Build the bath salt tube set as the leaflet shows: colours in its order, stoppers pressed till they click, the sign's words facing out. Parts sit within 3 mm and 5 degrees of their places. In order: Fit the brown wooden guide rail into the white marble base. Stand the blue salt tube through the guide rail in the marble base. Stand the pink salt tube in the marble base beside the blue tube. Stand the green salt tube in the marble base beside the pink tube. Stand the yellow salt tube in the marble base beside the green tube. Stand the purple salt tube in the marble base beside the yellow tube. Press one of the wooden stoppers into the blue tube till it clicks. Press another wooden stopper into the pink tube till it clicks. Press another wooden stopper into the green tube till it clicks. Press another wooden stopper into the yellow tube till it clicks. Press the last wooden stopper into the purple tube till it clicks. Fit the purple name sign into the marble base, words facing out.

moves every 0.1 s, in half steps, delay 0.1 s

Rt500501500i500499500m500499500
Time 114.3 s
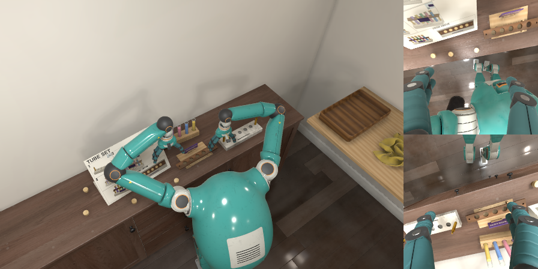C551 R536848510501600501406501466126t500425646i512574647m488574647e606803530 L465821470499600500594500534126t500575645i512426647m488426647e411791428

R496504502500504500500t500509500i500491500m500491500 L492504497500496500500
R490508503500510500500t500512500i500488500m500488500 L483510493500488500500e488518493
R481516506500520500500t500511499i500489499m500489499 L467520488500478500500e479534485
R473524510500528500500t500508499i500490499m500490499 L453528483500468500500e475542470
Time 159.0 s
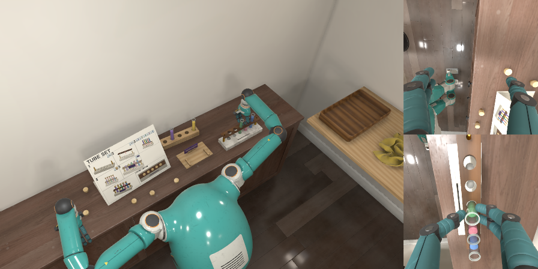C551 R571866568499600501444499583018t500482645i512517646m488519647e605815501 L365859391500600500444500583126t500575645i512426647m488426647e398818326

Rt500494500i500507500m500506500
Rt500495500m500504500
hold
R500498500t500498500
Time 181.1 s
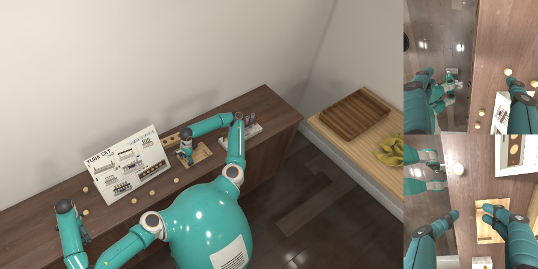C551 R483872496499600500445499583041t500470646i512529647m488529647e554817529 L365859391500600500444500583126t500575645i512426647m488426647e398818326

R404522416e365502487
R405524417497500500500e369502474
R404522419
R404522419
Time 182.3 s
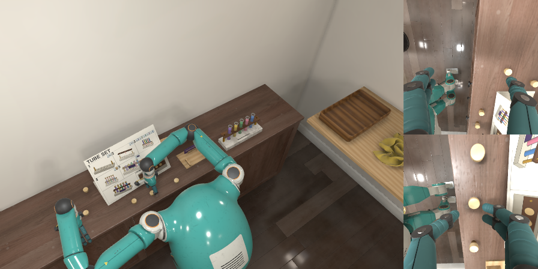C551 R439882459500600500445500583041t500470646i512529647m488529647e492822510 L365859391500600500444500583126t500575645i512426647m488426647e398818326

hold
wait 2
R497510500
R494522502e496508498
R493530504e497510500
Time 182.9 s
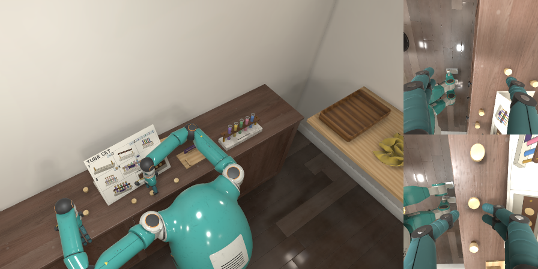C551 R439883459500600500445500583041t500470646i512529647m488529647e492822511 L365859391500600500444500583126t500575645i512426647m488426647e398818326

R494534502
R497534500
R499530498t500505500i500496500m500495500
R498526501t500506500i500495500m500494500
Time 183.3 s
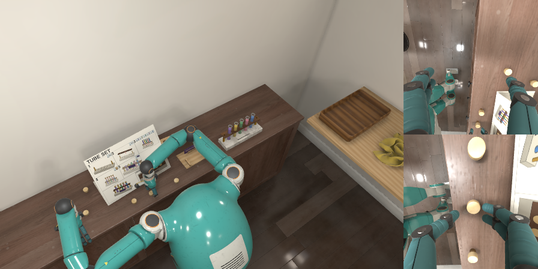C551 R437890459500600500445500583041t500470646i512529647m488529647e491826510 L365859391500600500444500583126t500575645i512426647m488426647e398818326

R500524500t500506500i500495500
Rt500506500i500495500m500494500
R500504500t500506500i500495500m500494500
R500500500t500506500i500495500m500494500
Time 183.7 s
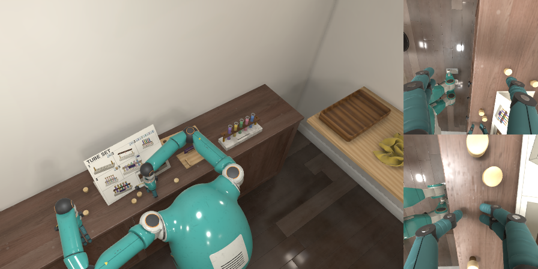C551 R437895459500600500445500583028t500477646i512523647m488522647e491828510 L365859391500600500444500583126t500575645i512426647m488426647e398818326

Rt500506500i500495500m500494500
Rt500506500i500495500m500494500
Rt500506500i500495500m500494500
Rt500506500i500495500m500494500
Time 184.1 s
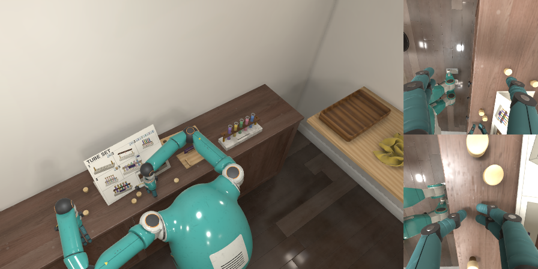C551 R437895459500600500445500583014t500485646i512517647m488515647e491829511 L365859391500600500444500583126t500575645i512426647m488426647e398818326

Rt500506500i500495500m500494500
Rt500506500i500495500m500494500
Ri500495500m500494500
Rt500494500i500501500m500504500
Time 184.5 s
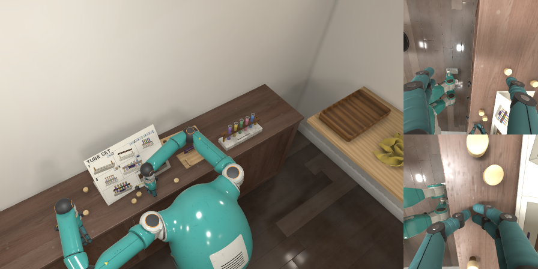C551 R437895459500600500445500583001t500492646i512512647m488508647e491829511 L365859391500600500444500583126t500575645i512426647m488426647e398818326

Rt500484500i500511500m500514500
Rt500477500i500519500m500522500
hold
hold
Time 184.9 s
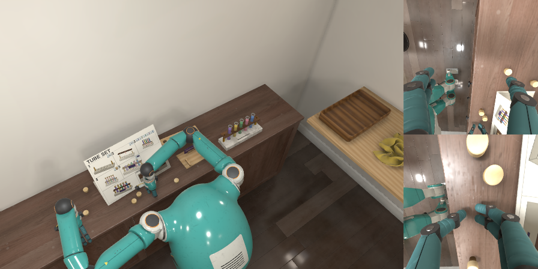C551 R437895459500600500445500583022t500479646i512519647m488518647e491828511 L365859391500600500444500583126t500575645i512426647m488426647e398818326

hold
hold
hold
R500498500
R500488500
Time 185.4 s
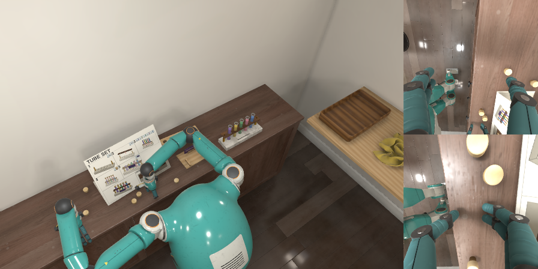C551 R437895459500600500445500583042t500470646i512529647m488528647e491828511 L365859391500600500444500583126t500575645i512426647m488426647e398818326

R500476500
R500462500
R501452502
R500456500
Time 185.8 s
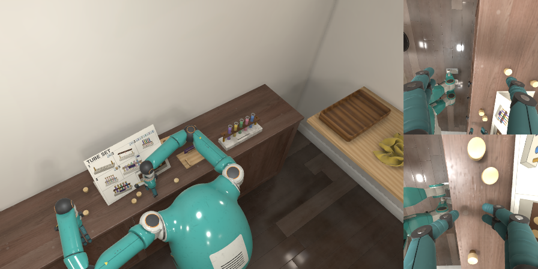C551 R437888459500600500445500583042t500470646i512529647m488528647e491826510 L365859391500600500444500583126t500575645i512426647m488426647e398818326

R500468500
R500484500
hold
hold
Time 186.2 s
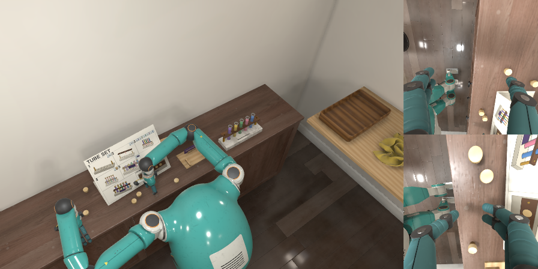C551 R437883459500600500445500583042t500470646i512529647m488529647e492822510 L365859391500600500444500583126t500575645i512426647m488426647e398818326

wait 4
R497500500501488502500
R496500498501476502500
R494500499500468500500e499498498
R494500499500462500500
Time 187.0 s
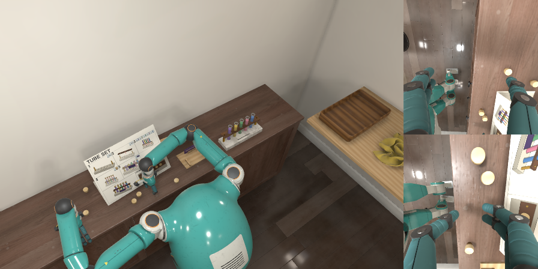C551 R437883459500600500438500578042t500470646i512529647m488529647e492823510 L365859391500600500444500583126t500575645i512426647m488426647e398818326

R493500501500456500500
R493500501500452500500
R493500501500450500500
R492500499501450502500
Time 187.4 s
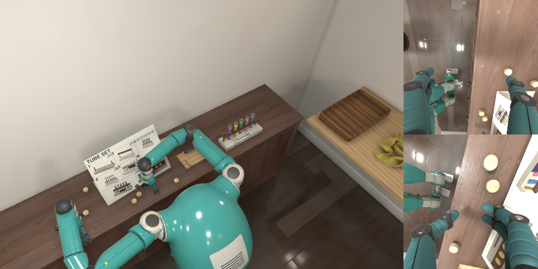C551 R436883459500600500416500555042t500470646i512529647m488529647e491823509 L365859391500600500444500583126t500575645i512426647m488426647e398818326

R492500496501450502500
R493500498500450500500
R492500499500450500500e497498497
R493500501500450500500
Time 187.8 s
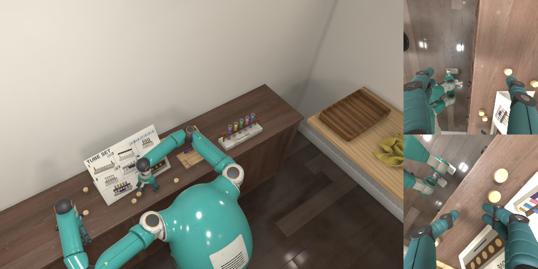C551 R434883459500600500402500520042t500470646i512529647m488529647e490825509 L365859391500600500444500583126t500575645i512426647m488426647e398818326

R492500499501450502500
R492500499501450502500
R492500499500450500500
R492500499500450500500
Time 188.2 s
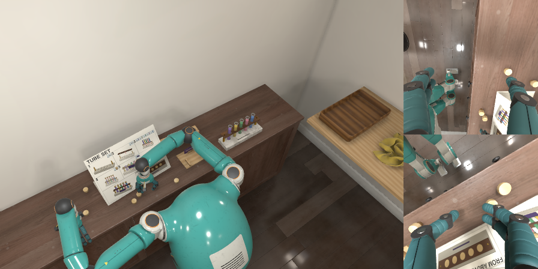C551 R432883459500600500402500482042t500470646i512529647m488529647e489826508 L365859391500600500444500583126t500575645i512426647m488426647e398818326

R492500499500450500500
R493500498500450500500
R494500499500450500500
R493500501501450502500
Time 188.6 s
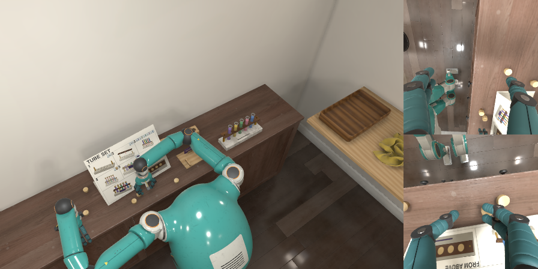C551 R430883458500600500415500447042t500470646i512529647m488529647e487827507 L365859391500600500444500583126t500575645i512426647m488426647e398818326

R492500499501450502500e496498495
R492500499500450500500
R492500499500450500500
R492500499500450500500
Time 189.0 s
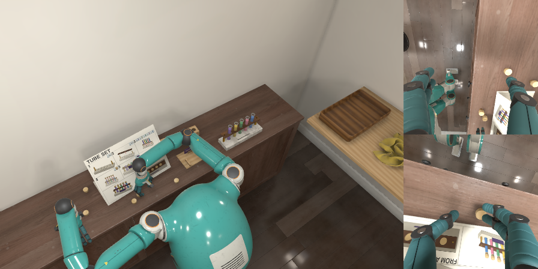C551 R429883458500600500441500419042t500470646i512529647m488529647e486828506 L365859391500600500444500583126t500575645i512426647m488426647e398818326

R492500499501450502500
R492500499501450502500
R492500499500450500500
R493500498500450500500e496498495
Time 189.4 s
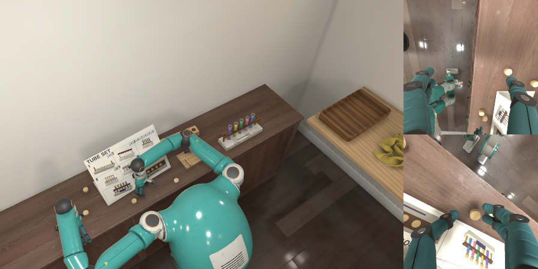C551 R427883458500600501474500403042t500470646i512529647m488529647e485829505 L365859391500600500444500583126t500575645i512426647m488426647e398818326

R494500499500450500500
R493498501500450500500
R492500499500450503500
R492500499500452503500
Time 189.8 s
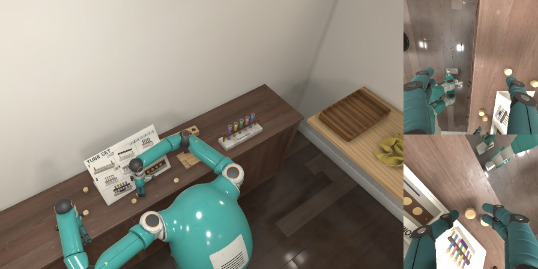C551 R425883458500600500512500401042t500470646i512529647m488529647e484829504 L365859391500600500444500583126t500575645i512426647m488426647e398818326

R492500499500450500500
R492500499502450499500
R492502499501450502500e495496494
R492500499501450502500
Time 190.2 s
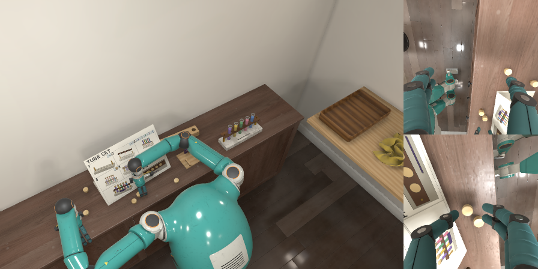C551 R424883458500600500547500412042t500470646i512529647m488529647e483830502 L365859391500600500444500583126t500575645i512426647m488426647e398818326

R493500501500450500500
R492500499500450500500
R492500499501450502500
R493500498501450502500
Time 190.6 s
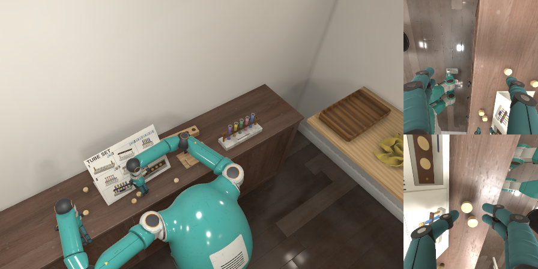C551 R422883458500600500576500436042t500470646i512529647m488529647e482830501 L365859391500600500444500583126t500575645i512426647m488426647e398818326

R493500498500450500500
R492500499500450500500
R493500501500450500500e496498495
R493500501500452500500
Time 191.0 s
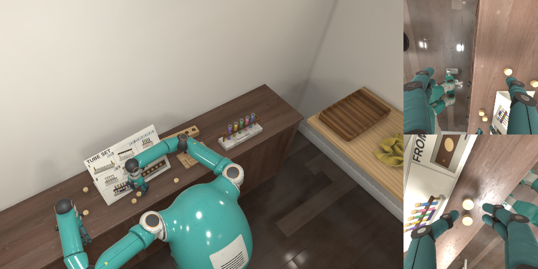C551 R420883457500600500595500468042t500470646i512529647m488529647e481831500 L365859391500600500444500583126t500575645i512426647m488426647e398818326

R493500501501454502500
R493500498501458502500
R496500498500466500500
R496500498500472500500
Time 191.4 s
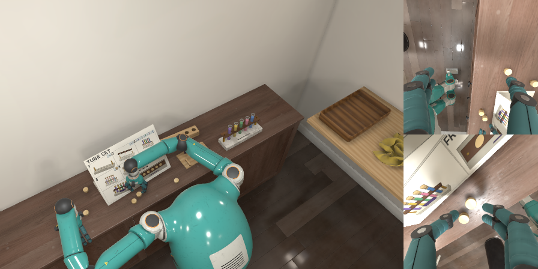C551 R419883458500600500600500502042t500470646i512529647m488529647e480831499 L365859391500600500444500583126t500575645i512426647m488426647e398818326

R497500500500484500500
hold
hold
hold
